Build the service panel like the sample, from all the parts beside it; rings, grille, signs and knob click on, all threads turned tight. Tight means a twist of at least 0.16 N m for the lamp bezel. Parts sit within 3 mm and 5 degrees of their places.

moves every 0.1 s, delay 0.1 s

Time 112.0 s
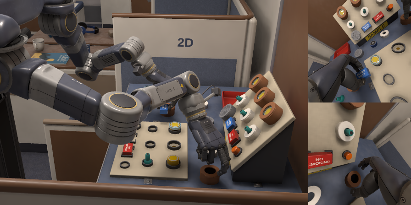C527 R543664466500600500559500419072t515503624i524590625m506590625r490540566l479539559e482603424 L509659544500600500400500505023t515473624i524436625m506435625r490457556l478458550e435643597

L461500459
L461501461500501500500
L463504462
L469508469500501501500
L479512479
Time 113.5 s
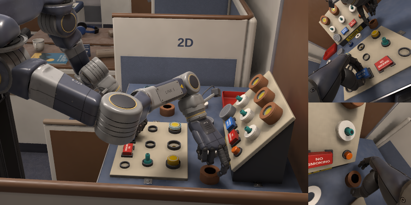C527 R543665466500600500559500419072t515503624i524590625m506590625r490540566l479539559e482603424 L483668516499600503400499504022t514472624i524436625m507435625r490457556l478458551e437650584

R499507499 L499510501
R499508500 L499513501
R499507501 L499514500
R500506500 L500518500t505464485
R501506500 L500515501501500502500
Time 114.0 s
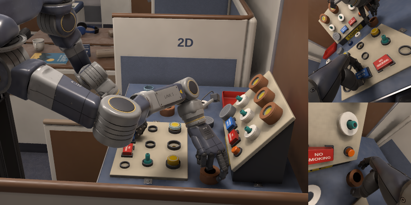C527 R543669466500600500559500419072t515503624i524590625m506590625r490540566l479539559e481606425 L483671516501600503400500504022t514473624i523437625m507436624r490457556l478458551e438649586

R501506500 L499512501
R500504500 L499509501
R500502501 L499505501
L499505501
R499499501 L499505501
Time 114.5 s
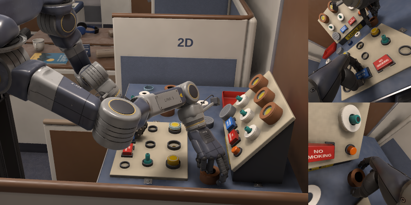C527 R543672466500600500559500419072t515503624i524590625m506590625r490540566l479539559e481607426 L483671516499600503400499504022t514473624i523437625m507436624r490457556l478458551e438650586

hold
hold
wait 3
R500500501
hold
hold
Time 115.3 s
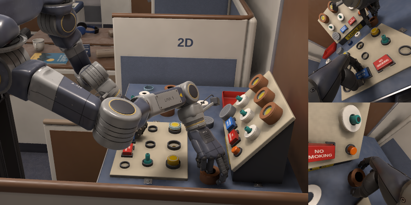C527 R543672466500600500559500419072t515503624i524590625m506590625r490540566l479539559e481607426 L483670516499600503400499504022t514473624i523437625m507436624r490457556l478458551e438650586

hold
L499501501
L499497501
hold
hold
hold
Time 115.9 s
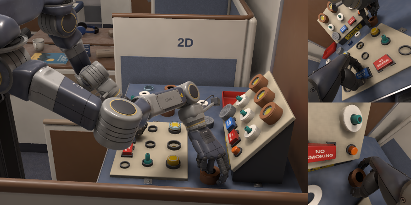C527 R543672466500600500559500419072t515503624i524590625m506590625r490540566l479539559e481607426 L483670516498600504400498504022t514473624i523437625m507436625r490457556l478458551e438650585

R498500500t500510500i500492500m500492500 Lt502481494i499509497m499509496
R498501500t500513500i500488500m500488500 L499499501t500501500i500501500m500501500
R499501500t500503500i500498500m500496500 Lt500502500i500499500m500499500
Rt500506500i499498500m500498500r500500499l500500499 L499499500t500502500i500497500m500497500
R499500500t500513499i499495500m500495499r500500497l500500497 Lt500503500i500496500m500496500
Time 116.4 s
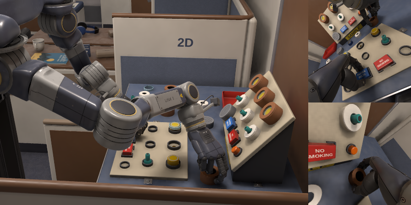C527 R543672466500600500559500419057t515511624i524583626m506582625r490540566l479539559e481607426 L483670517499600504400499504026t514476625i523435625m507434625r490457556l478458551e438650585

Rt501522497i499489499m500490498 L499498501t500506500i500492500m500492500r500501502l500500501
Rt501519497r500500497 L500489506t500514500i500485500m500485500r500503503l501502505
R499498500t501520497i499489499m500489498r500500497l501501498 L501481515500499500500i500486500r500502506l500501503
R499490501l501501498 L502482530500493500500t501508500r500501504l501502505
R498480502500499500500r500500497l501501498e503489498 L504489543500487500500t501502500m499497500r500500503l501501504
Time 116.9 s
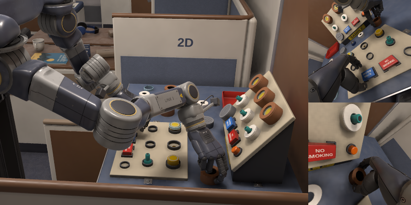C527 R543672466500600500559500419050t515516624i524581625m506581625r490540562l479540556e481607426 L484665521499600503400499502055t514489625i523420625m507419625r490460560l478460555e437650586

R496474508500494500500r500500497l500500498e503485496 L504495546500484499500r500500502
R493473516500488500500e503485496 L504498544500482499500r500500502
R491479521500484500500r500501497l500500498 L503500541500481500500r500500502l500500502
R490487523500482500500 L503500539500481500500r500500502l500500501
R490492524500482500500t501518497i500492499l500501498 L504500537500481500500r500500502
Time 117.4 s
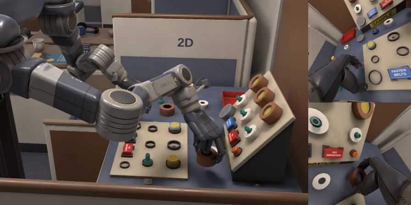C527 R540660474500600500573500432050t515516624i523579626m506581625r490541558l479540553e482601424 L486663545498600502405499469057t515489625i523418625m506417625r490460564l479461559e428644598

R490495524500482500500i500493499r499501499 L504500536500481500500r500500502
R491498524500482500500t501517497m500491498 L504500536501481499500
R491499523500482500500r499501499l500501499e501497501 L503499536501481499500
R490500522500482500500t501516497r500502499e501497501 L503499535500481500500
R491500522501482500500e501497501 L503500534500481500500
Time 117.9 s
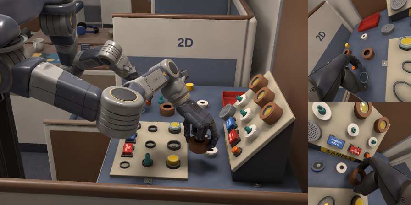C527 R535658487500600500592500461050t515516624i524579625m506581625r490542556l478542551e483600424 L489662565498600501422500438057t515489625i523418625m506417625r490460566l479461559e420643600

R491499522501483500500 L503500534500481499500
R491499521500483500500t502518497i499493499 L503499534500481499500
R491499521500482500500 L503499535500481500500
R491499522501482500500 L504500536501482500500
R491500522501482500500t501519496i499492499m500490498e501497503 L504500537501481499500e505500500
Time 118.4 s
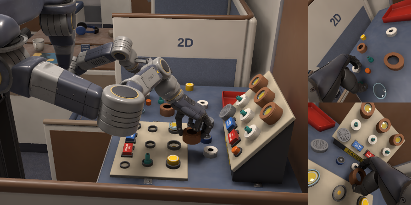C527 R531658500500600500600500494050t516515624i524579625m506581625r490543556l478542551e483599425 L491663585498600500449499414057t515489625i523418625m506417625r490460566l479461559e417645597

R491500523500482500500 L503499538500481499500e506498503
R490499523500482499500t501520496 L504499540500481499500e508497504
R490499523501482500500t501519497 L504499542500482499500e509496506
R490499525501482500500 L504499544501484500500e509494509
R490498526500483500500 L504499544501486500500e508492510
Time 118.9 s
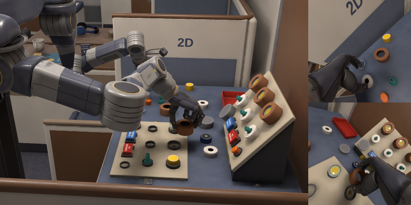C527 R526658513500600500596500528050t516516624i524579625m506581625r490543556l478542551e484598427 L494663607499600499482499402057t515489625i523418625m506417625r490460566l479461559e420644598

R489499528500483500500t500518497 L504499536500492499500e504492509
R488499529501484500500t500517497i499493499 L502500525500497499500
R489499524501490500500m500491499 L500502513
R492500518 L499504503
R495503509 L499503499
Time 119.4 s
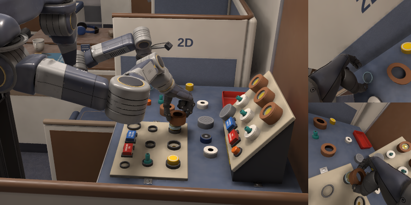C527 R521658528500600500586500551050t516516624i524580625m506581625r490543556l478542551e486597435 L496664622500600499493499400057t515489625i523418625m506417625r490460566l479461559e421641602

R498505502
R499504499
hold
hold
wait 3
R499498498 L499499498
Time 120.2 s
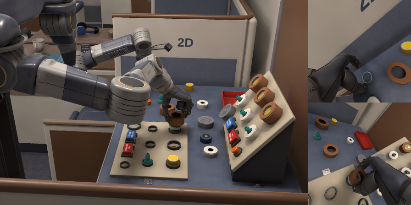C527 R520660529500600500586500551050t516516624i524580625m506581625r490543556l478542551e486599437 L496664622500600499493499400057t515489625i523418625m506417625r490460566l479461559e421642601

hold
hold
hold
R497502499
R495505499
R496510499
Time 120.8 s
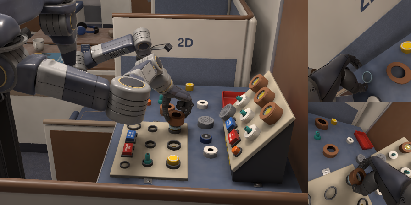C527 R520660529500600500586500551050t516516624i524580625m506581625r490543556l478542551e486599437 L496664622500600499493499400057t515489625i523418625m506417625r490460566l479461559e421642601

R498514500e500503503
R499514500e500503503
R499511499500502499500e499507503
R499506499500515500500e499509511
R499502499500530500500e500509523
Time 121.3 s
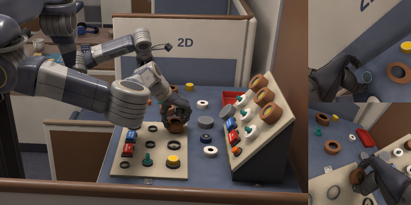C527 R520667529500600500587500550050t516516624i524580625m506581625r490543556l478542551e486602438 L496664622500600499493499400057t515489625i523418625m506417625r490460566l479461559e421642602

R499501498500542500500
R499500498500548500500i498492500m500490498e499507545
R499500498499551501500
R498500498499548501500t500518497m500489498
R497500498500529500500e494502530
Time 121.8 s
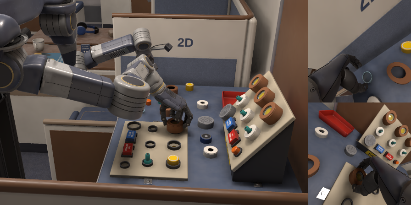C527 R520667530500600501597500476050t516516624i524580626m507581625r490543556l478542551e485606458 L496664622500600499493499400057t515489625i523418625m506417625r490460566l479461559e421642601

R497500497500510500500
R497500497 L498499498
hold
Rt498513498i499494499m500493498
Rt499504500i500498500m500497500
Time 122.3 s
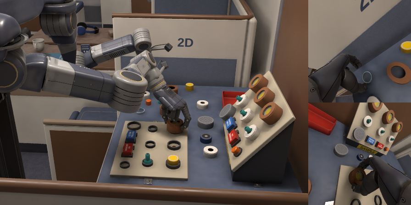C527 R520667529501600500587499451050t517516624i524580626m507581625r490543556l478542551e483607465 L496665622500600499493499400057t515489625i523418625m506417625r490460566l479461559e421642601

R498499498t500499500i500501500m500501500
Rt500498500i500502500m500502500
R498499498500498501500t499497500i499503500m500503500
R502497497500492501500t499496500i499504500m500504500
R509495498500485500500t498493500i499505500m500505500r500498504l500498503
R522496509500482500500i500503500m499502500l500499503
R533498518500481500500t498498500r500498507l501498506
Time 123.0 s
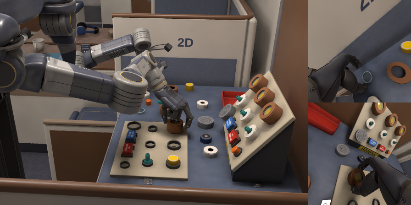C527 R521666529500600500592500461063t517508624i523586626m507586625r490543556l478542551e484606462 L496664622500600499493499400057t515489625i523418625m506417625r490460566l479461559e421642601

R538498508501481499500t499504500r500499504l501499503e503492497
R535498487501483499500t497508500l501498504e506493478
R517499469500488499500t493509500r500500502l501499503
R495500461500494500500t488506500i500499500r500500502
R473501472t486497500r500500502l500500502
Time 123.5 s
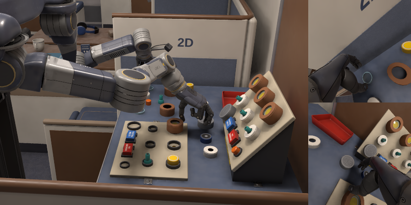C527 R537666529500600500600500490059t524513624i523587626m506587625r490541563l479539558e486603455 L496665623500600499493499400057t515489625i523418625m506417625r490460566l479461559e421642601

R460501492t491492500r500500502
R465501516t496490500e499503509
R480501533t500491500e500498528
R502500536t505493501e500495536
R522499529t509499501
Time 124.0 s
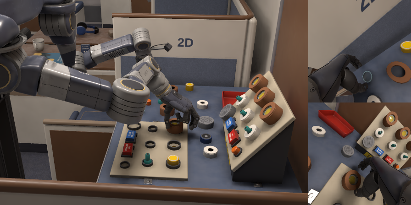C527 R523667527500600500600500493067t504504623i523586626m506587625r490541566l479539559e486605452 L496664622500600499493499400057t515489625i523418625m506417625r490460566l479461559e421642601

R534499508t509506501
R536500486t505511501
R522500467t498512501
R501500458t492510500e502502462
R477501466t490501500e500503464
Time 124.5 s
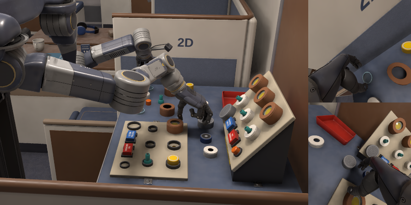C527 R537666531500600501600500492062t527509624i523586626m506587625r490541566l479539559e486604456 L496665622500600499493499400057t515489625i523418625m506417625r490460566l479461559e421642602

R462502485t488494500e499504480
R462501511t493489500
R471500529t496488500
R482500525500499500500t503490500
R492500511t507496500
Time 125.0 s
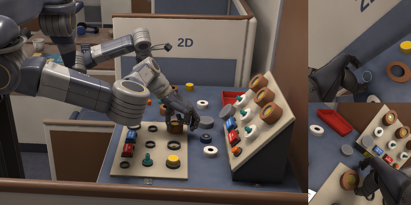C527 R523667526500600500600500493064t506507624i523586626m506587625r490541566l479539559e485606450 L496664621500600499493499400057t515489625i523418625m506417625r490460566l479461559e421642601

R497500500t505500500
Rt504502501
hold
hold
Rt501501500
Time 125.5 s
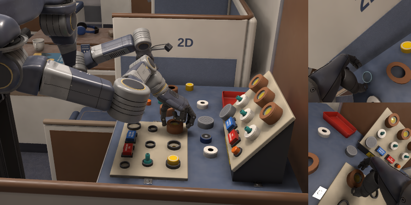C527 R521667528500600500600500493066t514506625i523586626m506587625r490541566l479539559e485606452 L496664622500600499493499400057t515489625i523418625m506417625r490460566l479461559e421642601

hold
hold
R499499500
hold
hold
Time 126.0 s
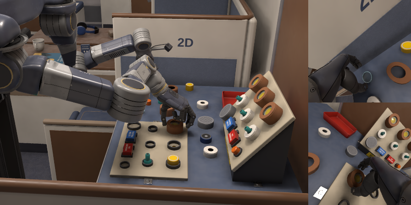C527 R521667529500600500600500493065t515507625i523586626m506587625r490541566l479539559e485606452 L496664622500600499493499400057t515489625i523418625m506417625r490460566l479461559e421642601

hold
R500500501500492500500
R502500506500485500500
R510499517500482500500e502493505
R518499527500482500500t500501500e501492513
R527499521501482499500e501495511
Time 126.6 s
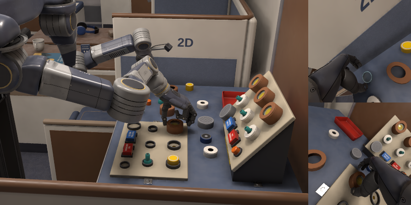C527 R523667533499600500599501511069t515503624i523586626m506587625r490541566l479539559e486605452 L496664622500600499493499400057t515489625i523418625m506417625r490460566l479461559e421642601

R532499507501482499500t499507500
R527499489500481499500t496508500
R517499474500481499500t493506500
R499500468500482500500t491500500
R480501472500481500500t492494500e496503460
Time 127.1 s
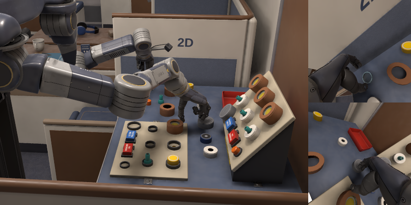C527 R536667536500600500590500544057t519515624i523586626m506587625r490541566l479539559e486604449 L496665622500600499493499400057t515489625i523418625m506417625r490460566l479461559e421642601

R466501487501481500500t496491500e496501470
R462501500501482500500t499490500
R471500502500487501500t503492500
R485500498500493501500t506496500
R492500497t505499500
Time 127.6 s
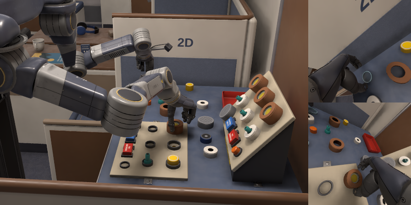C527 R523667529500600500571500570066t510506624i523586626m506587625r490541566l479539559e484605434 L496664622500600499493499400057t515489625i523418625m506417625r490460566l479461559e421642601

R492500499t503502500
R494501501500500500500t502502500
R498503501
Rt501501500
hold
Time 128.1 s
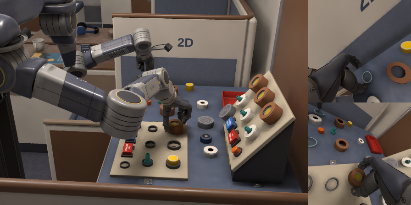C527 R520668529500600500570500572066t515506624i523586626m506587625r490541566l479539559e484606434 L496664622500600499493499400057t515489625i523418625m506417625r490460566l479461559e421642601

hold
hold
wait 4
R499500499t500506500i500493500m500495500 L499501499
Ri500491500 L499504499
Rt500506500i500497499m500495500 L499507499
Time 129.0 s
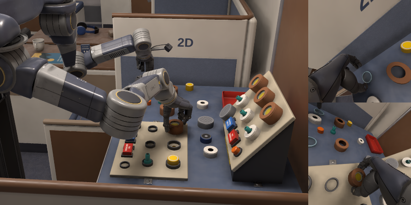C527 R520669529500600500570500572060t515509624i523583626m506584625r490541566l479539559e484606434 L496665622500600499493499400057t515489625i523418625m506417625r490460566l479461559e421642601

R499500499t500505500i500496499m500495500 L499509499
Rt500501500i500499500m500499500 L499510499
R499500499500503500500t500509500i500494500m500497499r500500499l500500499 L498510499
R499500499500516500500t501518498i499491499m500493498r500500497l501500497 L498509499
R498499499500531500500t502524496i499488498m500490497e501506516 L499508499
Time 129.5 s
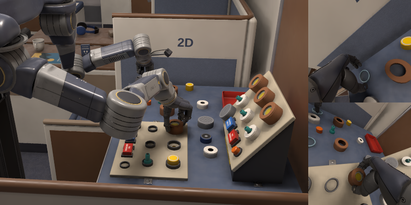C527 R520669529500600500573500568052t515513624i524580625m506580625r490541565l478539559e484606434 L496671622500600499493499400057t515489625i523418625m506417625r490460566l479461559e419644599

R499499499500538500500m500491498r500500497l501501497 L499507499
R499499500500539499500t503523496i499485498m500489498r500500497l501501497e502506531 L499505500
R499499500500540499500 L499504499e500499502
R500499500500540500500r500500497l500500498 L499503499
R499499499500539500500l500500498
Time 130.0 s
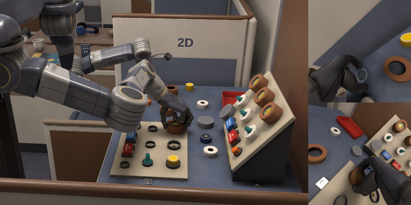C527 R520669529500600500600500504050t514514624i525579625m506579625r490541561l479540554e484610447 L496674622500600499493499400057t515489625i523418625m506417625r490460566l479461559e418645597

R499499499500539500500t505523496i498487498r500501497l500500498e496501540
R500499499500540500500t506521496i497488498m499491498l500501498
R499499499499540500500t507520497i497489498r500501498
R499499498499540500500t511519498i497490499m499492499
R499499499500538500500t516518498i497491499r499501499l500501499
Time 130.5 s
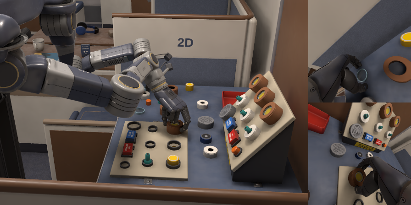C527 R520669529500600500577500436049t505515623i525578625m506579625r490542557l479541552e481611468 L496674622500600499493499400057t515489625i523418625m506417625r490460566l479461559e418645598

R500498501501531499500t518516499m500496499r499501499
R501499501500522499500t514512499i498493499m500498499l500501499e492490526
R501499500500512500500t512510499m500498499r500501499
R500499499501505500500m499496499
Rt515516499i497491499m499493499
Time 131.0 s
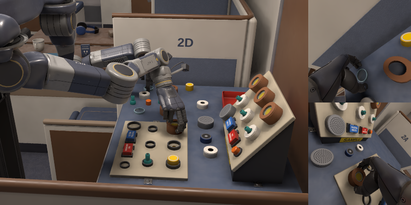C527 R520669529500600499545500411051t508514624i525579625m506580625r490543556l478542551e476609483 L496675622500600499493499400057t515489625i523418625m506417625r490460566l479461559e418645598

Rt516523496i497487498m499490498
R500499500500503500500t517525496i497486498m499490498
R500499500500510500500
R499499499500517500500t518524496
R498499499500513500500t514523496i497488498
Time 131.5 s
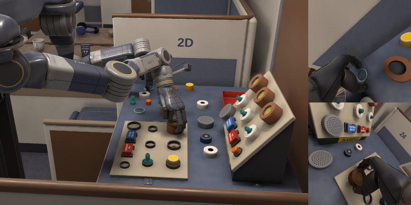C527 R521669529500600500537500407050t515514624i524578625m506579625r490543556l478542551e475608484 L496674622500600499493499400057t515489625i523418625m506417625r490460566l479461559e418645598

R497499498500506500500t510521496i497489498m500491498
Rt510519497i497490498
hold
Rt509519497m499491498
Re500494503
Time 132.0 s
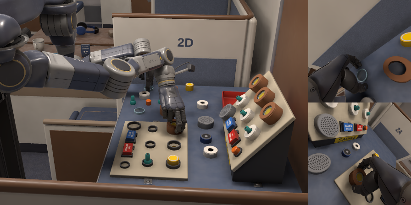C527 R521669529500600500531500405050t515514624i525578625m506580625r490543556l478542551e474607488 L496674622500600499493499400057t515489625i523418625m506417625r490460566l479461559e418645598

R497499498e502489503
Rt509520497m499490498e502488504
Re501488504
Rt510521496i496489498e501487505
Re500488505
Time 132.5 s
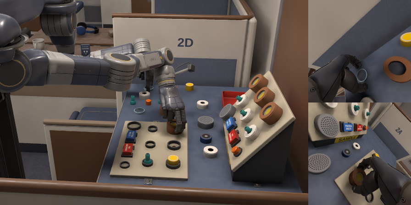C527 R521669529501600500531500405050t515514624i525578625m506580625r490543556l478542551e475602488 L496674622500600499493499400057t515489625i523418625m506417625r490460566l479461559e418645598

Re500489505
hold
Rt510522496
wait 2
Rt510520497m500490498
Rt509519497i497490499m500491498e497505502
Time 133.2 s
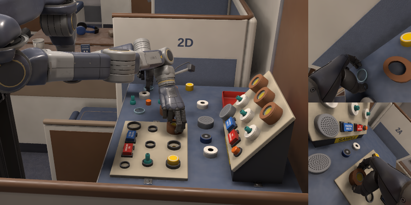C527 R521669529501600500531500405050t515514624i524578625m505580625r490543556l478542551e476598489 L496674622500600499493499400057t515489625i523418625m506417625r490460566l479461559e418645598

Rt509518497e496510501
Ri497491499e495513501
Rt509517498m500492499e495514502
Re495513502
Re494512503
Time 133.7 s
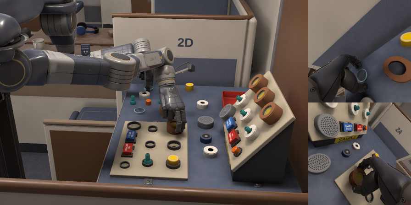C527 R521669529500600500531500405051t515514624i524578625m506580625r490543556l478542551e475603488 L496675622500600499493499400057t515489625i523418625m506417625r490460566l479461559e418645597

Rt508516498e493512503
Re493512504
Re492511505
Re492510505
Re492509506
